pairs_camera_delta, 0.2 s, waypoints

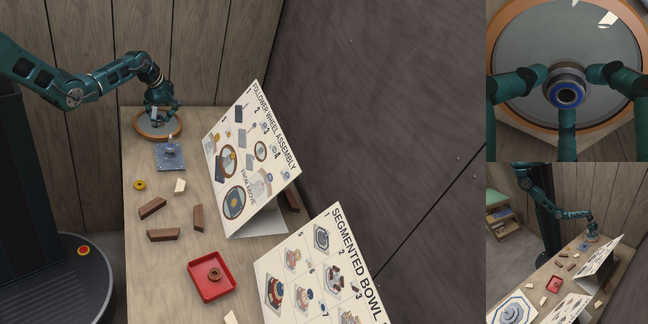R -301 -151 1321, -18 71 68, -90 15 -40, 41, tips 0 -29 152, 24 14 152, -26 15 152. Base. Camera 876, 18 -72 -67

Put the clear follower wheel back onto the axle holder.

position x=+2 y=-6 z=-6 grip=-14 thumb thumb_x=+0 thumb_y=+20 thumb_z=-9 index index_x=-25 index_y=-14 index_z=-14 middle middle_x=+26 middle_y=-15 middle_z=-14 | base forward=+0 left=+0 turn_left=+0.0
